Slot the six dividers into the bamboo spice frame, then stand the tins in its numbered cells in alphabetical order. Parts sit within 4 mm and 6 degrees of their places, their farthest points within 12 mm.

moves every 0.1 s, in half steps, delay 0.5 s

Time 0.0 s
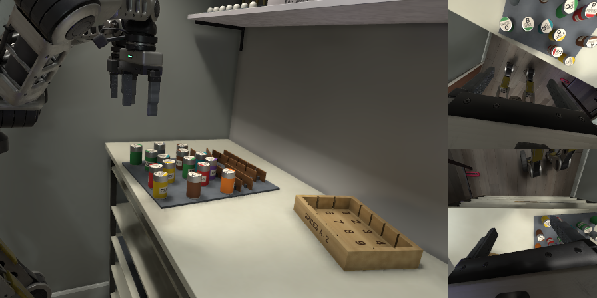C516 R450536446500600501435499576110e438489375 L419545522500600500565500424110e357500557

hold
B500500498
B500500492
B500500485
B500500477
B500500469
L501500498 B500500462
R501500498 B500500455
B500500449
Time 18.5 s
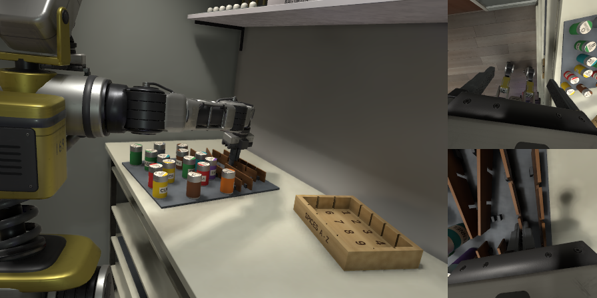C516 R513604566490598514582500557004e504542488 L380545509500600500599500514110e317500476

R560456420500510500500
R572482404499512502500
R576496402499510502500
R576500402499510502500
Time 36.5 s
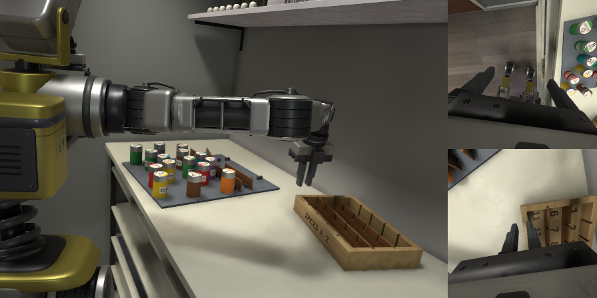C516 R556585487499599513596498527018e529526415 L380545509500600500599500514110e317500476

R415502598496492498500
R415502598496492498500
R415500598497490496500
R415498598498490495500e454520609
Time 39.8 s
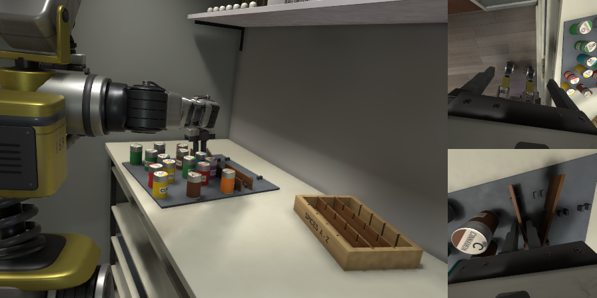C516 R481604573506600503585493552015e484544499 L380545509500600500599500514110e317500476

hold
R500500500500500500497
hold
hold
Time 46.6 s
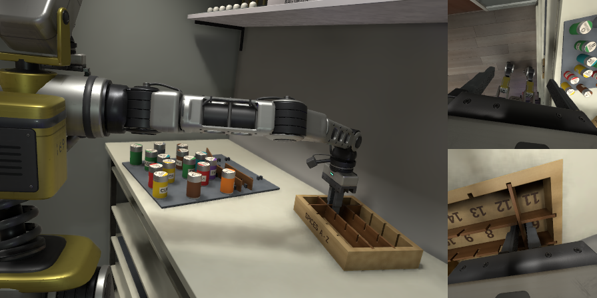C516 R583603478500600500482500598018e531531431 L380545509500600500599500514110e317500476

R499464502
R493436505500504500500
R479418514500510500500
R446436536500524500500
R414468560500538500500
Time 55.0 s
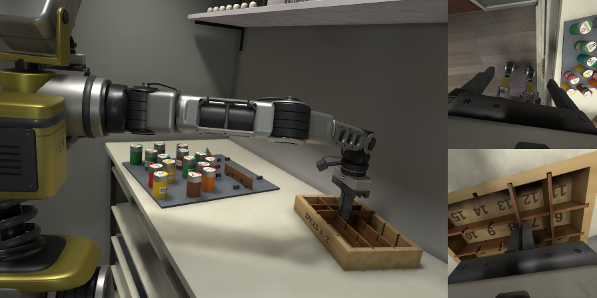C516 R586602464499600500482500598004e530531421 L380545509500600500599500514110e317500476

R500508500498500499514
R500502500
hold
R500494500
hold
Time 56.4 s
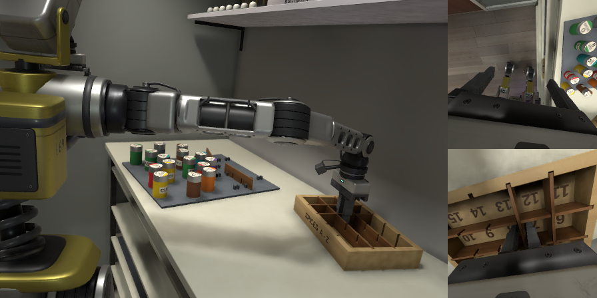C516 R586603464500600500482500598018e530531422 L380545509500600500599500514110e317500476

R430470581500530504500
R417492599502536505500
R417498599502538505500
R417500599503538504500
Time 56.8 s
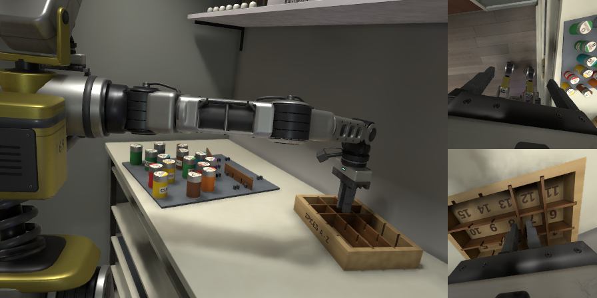C516 R584590466500600501485499599018e530529419 L380545509500600500599500514110e317501476

R417502599503538504500
R417502599504538504500
R419500600504538504500
R420500598503538504500
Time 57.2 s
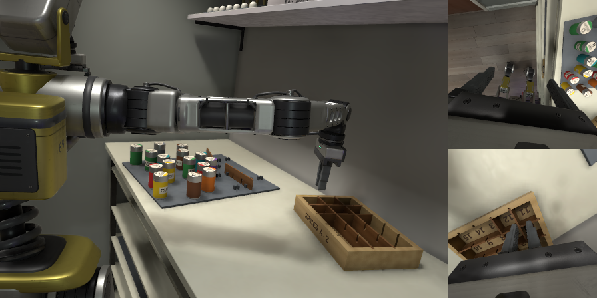C516 R568586486497600502510499599018e530528424 L380545509500600500599500514110e317500476

R420500598503538504500
R418500598505540503500
R420500598505540503500e484516577
R419500600505538503500e476512584
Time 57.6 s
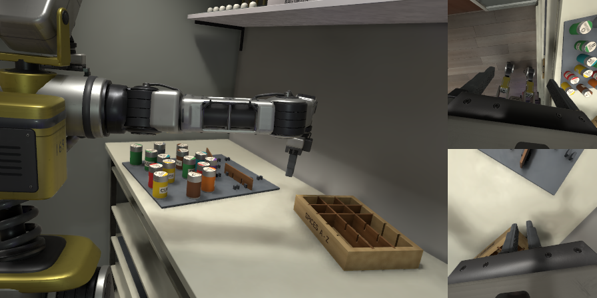C516 R550586508495600505538497592018e531530436 L380545509500600500599500514110e317500476

R419498600505538503500e468508587
R420498598504538502500
R421500599504538500500
R421500599506538501500
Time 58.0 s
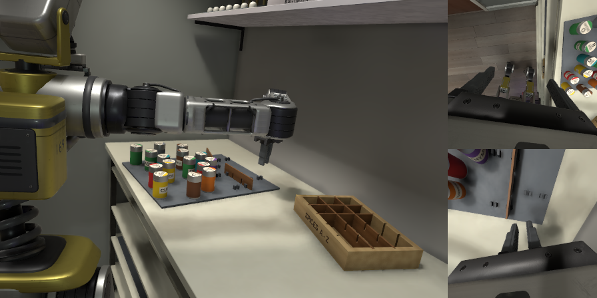C516 R532586529495599509563496577018e528535452 L380545509500600500599500514110e317500476

R420500598506538501500
R423500596507536499500
R429502589505534498500
R442516572503528499500
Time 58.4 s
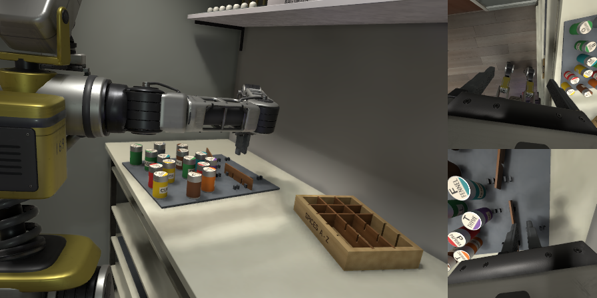C516 R514586551497599513583495556018e519537472 L380545509500600500599500514110e317500476

R459530551503520499500
R482534527503510499500
R495526511
R499514502
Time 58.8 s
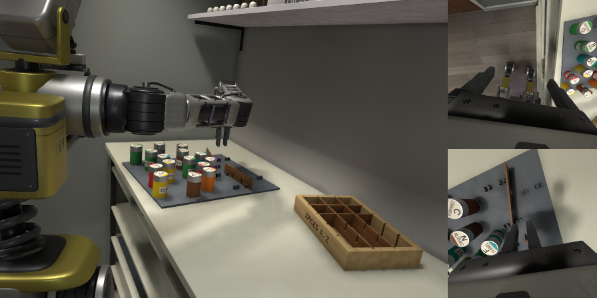C516 R497586572501599517595494531018e501537491 L380545509500600500599500514110e317500476

hold
hold
hold
R502518501
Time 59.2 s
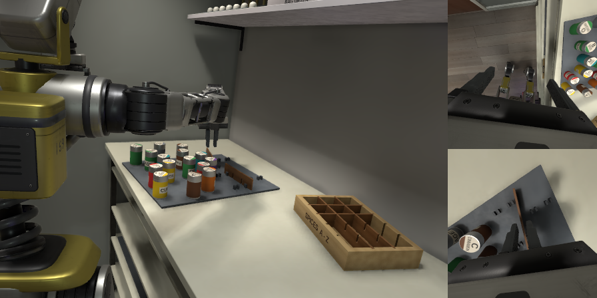C516 R491592579503598518597493522018e490539497 L380545509500600500599500514110e317500476

R502536501
R500544500
R500540500
R500532500
R499518502
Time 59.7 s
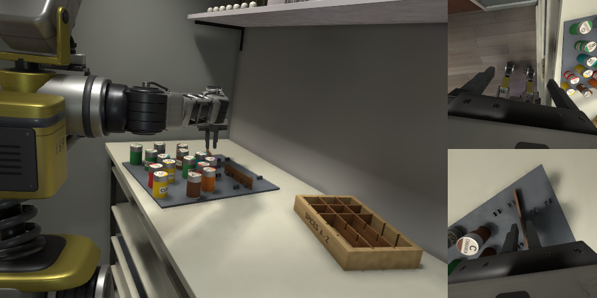C516 R491592579503598518597493522018e491539497 L380545509500600500599500514110e317500476

R500508500
hold
R500500500
hold
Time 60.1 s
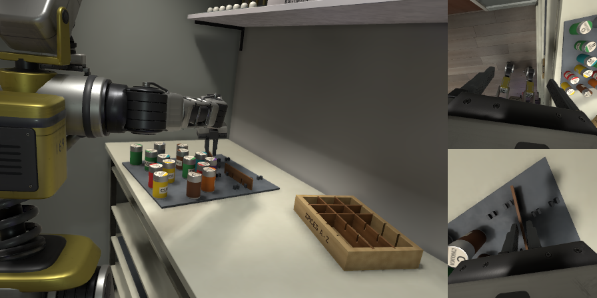C516 R491602579503598518597493522018e489543497 L380545509500600500599500514110e317500476

R500500500500500500497
R500500500500500500496
hold
R498500499500500500497
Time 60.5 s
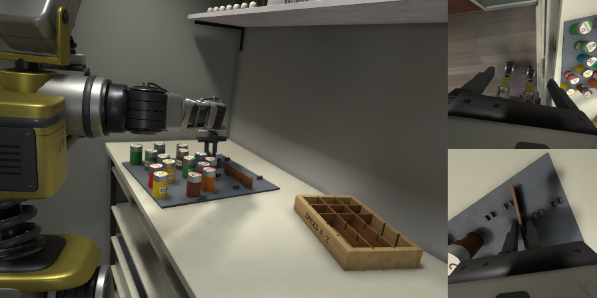C516 R491604579503598518597493522018e489544497 L380545509500600500599500514110e317500476

hold
R500500500500500500497
hold
R500500500500500500497
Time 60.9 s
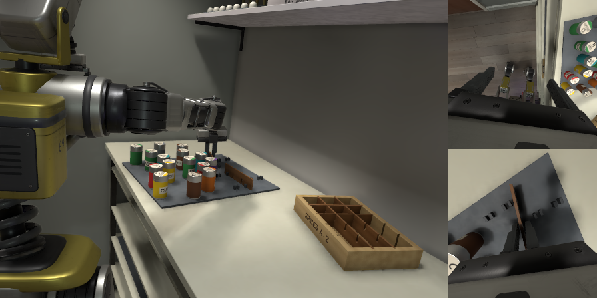C516 R491604579503598518597493522014e489544497 L380545509500600500599500514110e317500476

hold
hold
hold
hold
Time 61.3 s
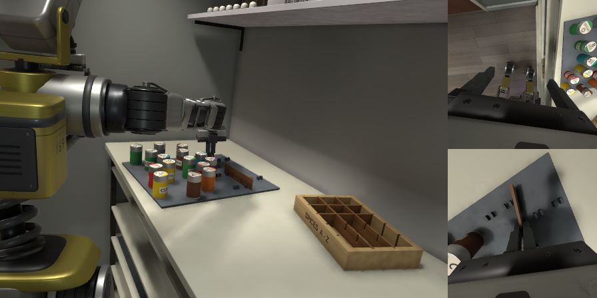C516 R491604579503598518597493522006e489544497 L380545509500600500599500514110e317500476

R500500500500500500509
hold
hold
hold
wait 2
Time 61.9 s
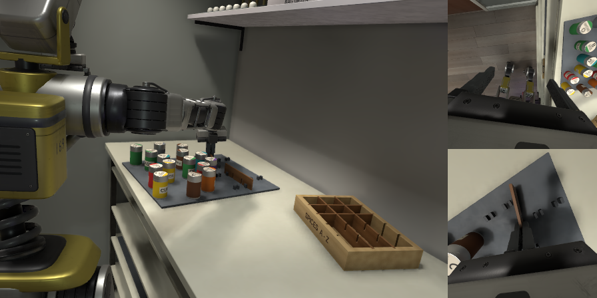C516 R491604579503598518597493522004e489544497 L380545509500600500599500514110e317500476

R498482499500500500490
R501458498
R506426492500504500500
R518408478499508502500
R543430445499518502500
R567468415499530502500
R582492398499538502500
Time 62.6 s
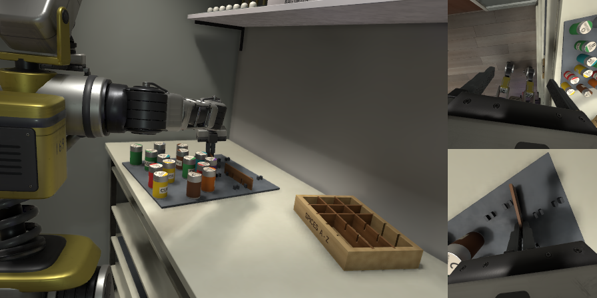C516 R491601579503598519597493522004e490542497 L380545509500600500599500514110e317500476

R585498393498538504500
R586502391498538504500
R585502393499540502500
R585502393499540502500
